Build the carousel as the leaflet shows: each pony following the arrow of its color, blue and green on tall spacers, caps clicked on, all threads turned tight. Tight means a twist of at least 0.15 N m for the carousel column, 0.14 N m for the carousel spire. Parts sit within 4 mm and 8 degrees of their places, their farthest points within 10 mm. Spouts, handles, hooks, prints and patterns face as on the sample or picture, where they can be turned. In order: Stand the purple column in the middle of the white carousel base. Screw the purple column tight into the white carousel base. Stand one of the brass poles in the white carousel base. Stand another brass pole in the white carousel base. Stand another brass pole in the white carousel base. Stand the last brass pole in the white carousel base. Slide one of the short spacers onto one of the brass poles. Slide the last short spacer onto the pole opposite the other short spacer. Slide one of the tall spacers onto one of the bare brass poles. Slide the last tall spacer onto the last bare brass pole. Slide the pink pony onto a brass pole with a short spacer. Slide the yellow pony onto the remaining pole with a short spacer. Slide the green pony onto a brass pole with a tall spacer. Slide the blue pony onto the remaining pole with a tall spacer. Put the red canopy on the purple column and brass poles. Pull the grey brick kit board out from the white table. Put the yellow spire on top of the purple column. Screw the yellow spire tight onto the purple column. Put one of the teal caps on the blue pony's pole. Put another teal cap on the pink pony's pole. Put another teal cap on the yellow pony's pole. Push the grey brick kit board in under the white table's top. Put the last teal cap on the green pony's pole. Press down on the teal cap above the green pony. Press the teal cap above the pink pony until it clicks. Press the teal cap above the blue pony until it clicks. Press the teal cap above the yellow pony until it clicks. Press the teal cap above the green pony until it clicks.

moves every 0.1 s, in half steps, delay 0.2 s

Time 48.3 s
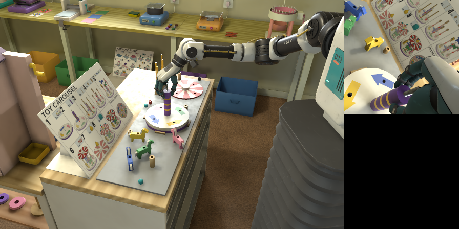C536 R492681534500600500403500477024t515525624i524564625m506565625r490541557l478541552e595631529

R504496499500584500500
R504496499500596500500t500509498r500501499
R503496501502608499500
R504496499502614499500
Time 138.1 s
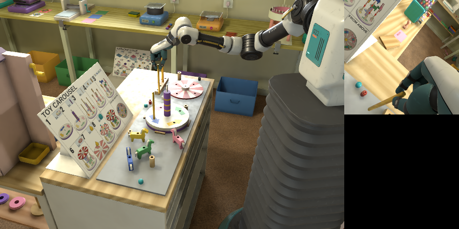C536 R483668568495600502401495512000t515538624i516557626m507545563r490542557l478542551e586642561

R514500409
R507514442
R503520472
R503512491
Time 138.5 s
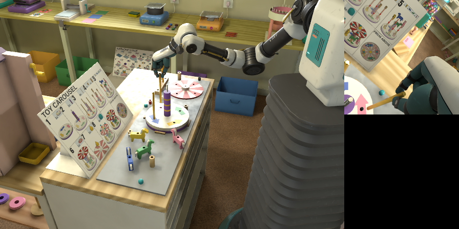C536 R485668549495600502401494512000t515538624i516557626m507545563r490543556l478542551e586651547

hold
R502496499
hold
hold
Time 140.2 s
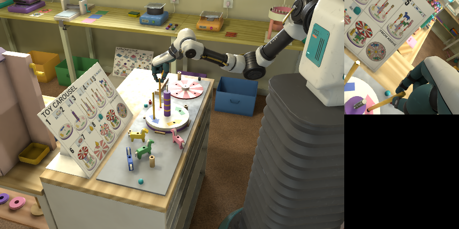C536 R485672548495600502401495512000t515538624i516557626m507545563r490543556l478542551e586653545

R501502497
R501504497
R502504499
R503508498
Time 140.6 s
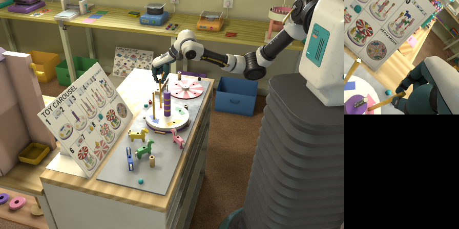C536 R484673548495600502401495512000t515538624i516557626m507545563r490543556l478542551e586653544

R504510499
R504510499
R503508501498500501500
hold
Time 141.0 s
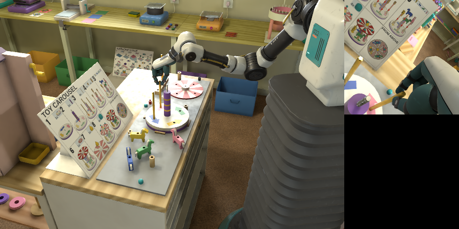C536 R485676548495600502401495512000t515538624i516557626m507545563r490543556l478542551e588653544

Rt503510497
hold
hold
hold
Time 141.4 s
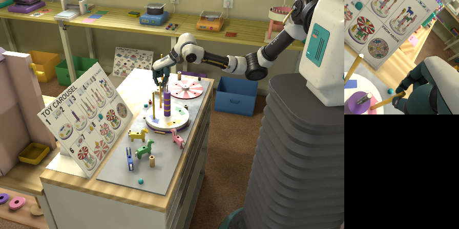C536 R485677549494600501401494512000t515538625i516557626m507545563r490543556l478542551e588653545

hold
R500500500
hold
hold
hold
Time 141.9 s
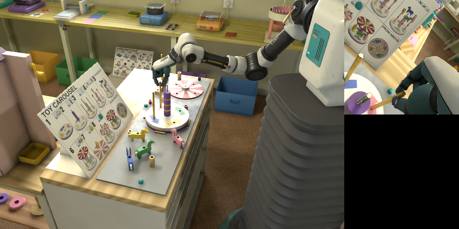C536 R485677549494600501401494512000t516538625i516557626m507545563r490543556l478542551e588653545

Rt501505499i500495499
Rt499500500i500499500
Rt500498500i500502500
Rt500496500i500504500
Rt500490499i499510499m500500502r500499502l500499501
Ri499508499m500501504r500498505l501498505
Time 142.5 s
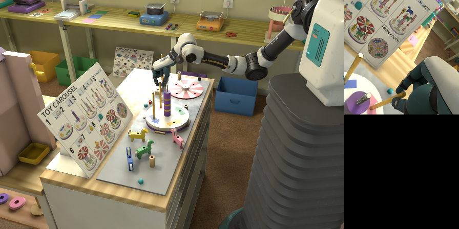C536 R485677549495600501401495512001t515536625i516559626m507545563r490543556l478542551e588653545

Rt500494500m500500505r500499504l500499503
Rm500499508r500497504l501498504
R501486497r500498504l501498503
R501470497i500499500m500499504
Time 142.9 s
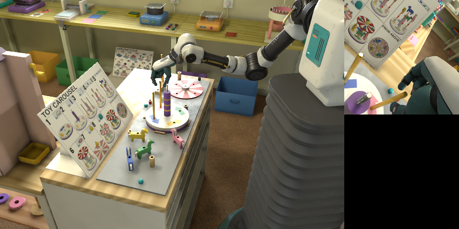C536 R485677549495600501401495512014t515527624i515567625m507545569r490541561l478540555e588653545

R502460499m499500502l500500502
R503460498r500500502
R503468498l500500501
R501482497m500500501l500500502
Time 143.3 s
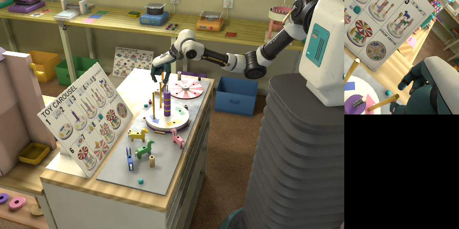C536 R485671549495600501401494512013t515527625i515566625m506544573r490540564l479539558e587652546

Rr500501501
hold
hold
R502494521
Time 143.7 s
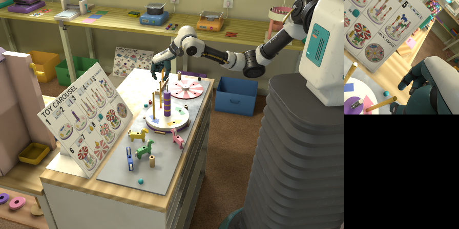C536 R485669549495600501401494512013t515527625i515566625m506544574r490540566l478539560e586651547

R502492549
R503490580
R502490597
R503488609
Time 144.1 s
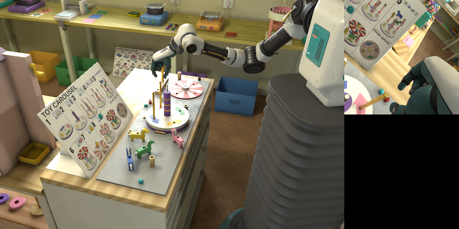C536 R485668558495600501401495512013t515527625i515566625m506544574r490540566l478539560e588646556

R503486611500500500500
R503486611
R503486611499500498500
R504486610
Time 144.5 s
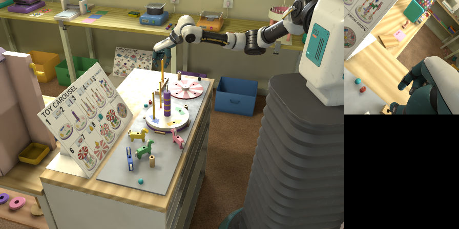C536 R485666582495600501401495512013t515527625i515566625m506544574r490540566l478539560e591632571

R503488611
R502494604502500499500
R501500595
R502518561
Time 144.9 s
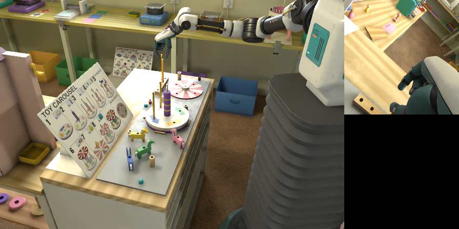C536 R486665605496600500401496512013t515527625i515566625m506544574r490540566l478539560e587624576

R502530525
R502524503
hold
hold
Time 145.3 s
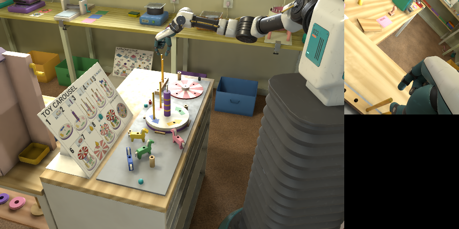C536 R486670614497600500401497512013t515527625i515566625m506544574r490540566l478539560e582624573

hold
hold
hold
hold
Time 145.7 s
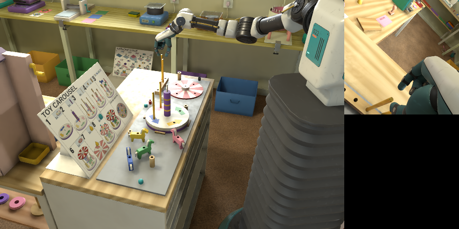C536 R486670614496600501401496512013t515527625i515566625m506544574r490540566l478539560e582624573

R503494498
hold
hold
hold
R502508496
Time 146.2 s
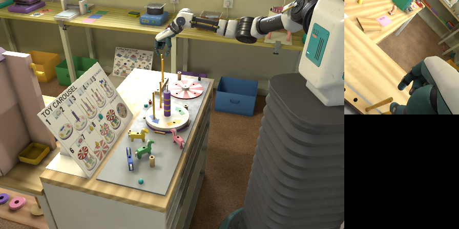C536 R486670614496600501401496512013t515527625i515566625m506544574r490540566l478539560e582624573

R502522496
R504532495
R503532498
R503530498
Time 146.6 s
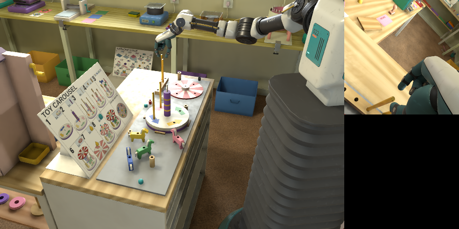C536 R486673614496600500401496512013t515527625i515566625m506544574r490540566l478539560e581625572

R503524498
R503512498
hold
hold
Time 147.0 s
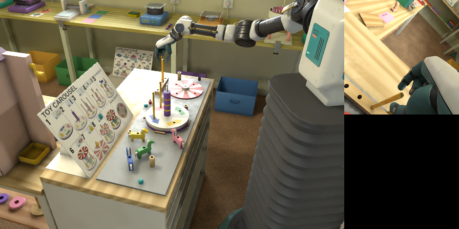C536 R486680614496600500401496512013t515527625i515566625m506544574r490540566l478539560e580627570

hold
Rt500506500i500497501
hold
Rt500506500i500496500
Rt499505500i500493500
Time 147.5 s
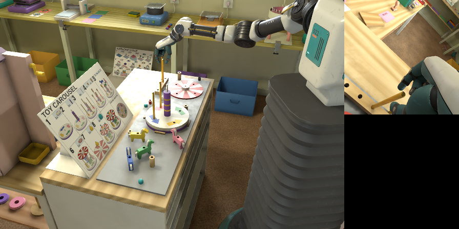C536 R486680614496600501401496512008t515531625i516565626m506544574r490540566l478539560e580627570

Rt499505500i500493500
Rt500505500i501494500
Rt500505500i501493500
Rt501503499i501495499l501500499
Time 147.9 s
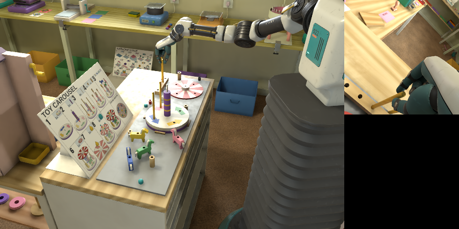C536 R486680614496600501401496512000t515536625i516558626m506544574r490540566l478539560e580627570

Rt501507497i501491496m500500498r500500498l501501498
Rt501509496i501490495m500500497r500500497l501500497
Rt501513496i501491496m500500497r500500497l501500497
Rt501513497i502489497m500500497r500500497l501500497
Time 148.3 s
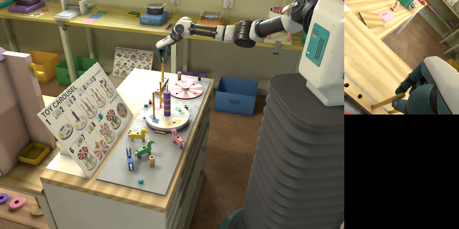C536 R486680614496600501401496512000t515536625i516556626m506544572r490540564l479539558e580627570

Rt501509498i501491498m500500497r500500497
Rt501507499i501491498m500500497r500500497l500500498
Rm500500497r500501498l500501499
R503484498
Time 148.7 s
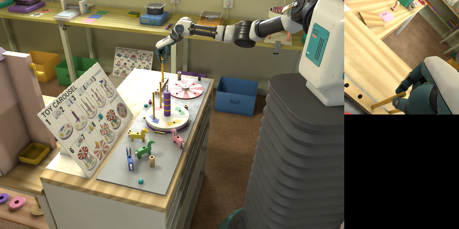C536 R486680614496600501401496512000t514537625i516557627m506544569r490540561l479539555e580627570

R503464498t502508498m500500499l500501500
R508448487
R518446466502496499500
R529458439502492496500
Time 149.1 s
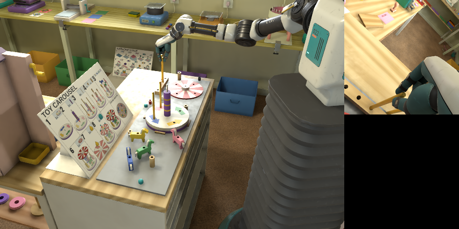C536 R486674614496600501401496512000t515537625i516556627m506544567r490541560l479540554e583625573

R538476417504490495500
R544488401506488494500t501510497
R545492395504486492500i502490497l500500499
R542494394503486493500t502511496i502489496m500500499r499501499
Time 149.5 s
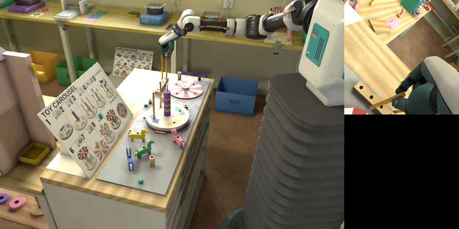C536 R493669598499600504400499505000t515537625i516556627m506544567r490541560l479540554e597621581

R540494394501488494500t502512496i502488496m500501498r499501498l500501498
R536494392502492496500i502488496m500500497
R529494392501494497500m500501497r500501498l500501498
R520496390500498500500r500501498
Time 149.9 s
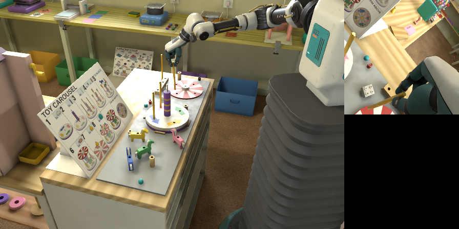C536 R501668576503600507400503497000t515537625i516556627m506545565r490542558l478541553e604613586

R510494390499502503500
R504494391499506503500t502510497i501489496
R496494394498508504500t502511497i501488496
R491494397497510507500t502512496
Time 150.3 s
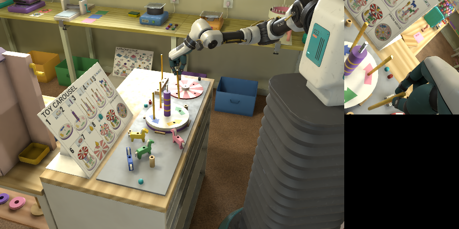C536 R504668554502600507400502498000t515537625i517556627m506545563r490543556l478542551e604637572

R491496397497512507500t501509497i501491497
R493496396497512507500t501507498i501493498m500499502r500500501l501499501
R493496396497512507500i501492498m500499503r500499502l501499502
R493500406499510506500t502508498m500499503r500499503l501499503
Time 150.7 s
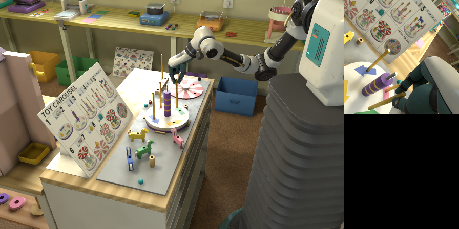C536 R502667533497600505400497506000t515537625i516556626m506545563r490543556l478541551e597659537

R496512433499508503500m500500503
R498522465
R501518487
hold
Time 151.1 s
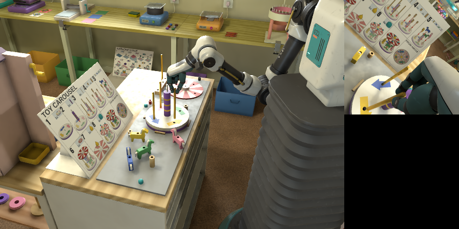C536 R501669519495600504401494512000t515537625i516557627m506544567r490542560l479540554e595664512

R502498499498500501500
hold
hold
hold
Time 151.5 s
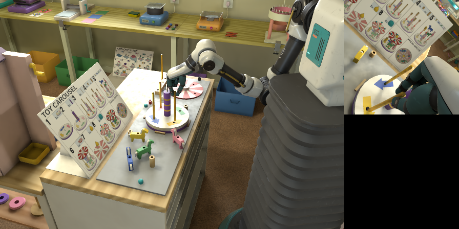C536 R501671519494600503401494512000t515537625i516557627m506544568r490542560l479540554e596664512

hold
hold
R499498498
hold
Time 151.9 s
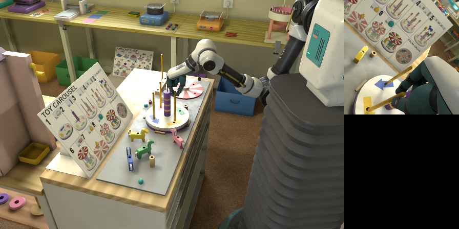C536 R501671518494600503401494512000t515537625i516557627m506544568r490542560l479540554e596664512

hold
hold
R501498497
R498500497
R498500497
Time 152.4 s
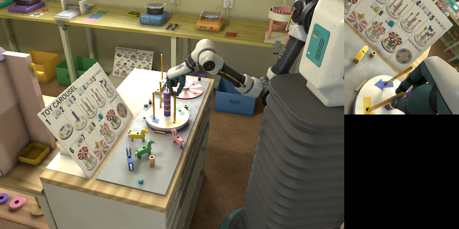C536 R501671518494600503401494512000t515537625i516557627m506544568r490542560l479540554e596664511

R498500497t500508498r500500501
hold
hold
hold
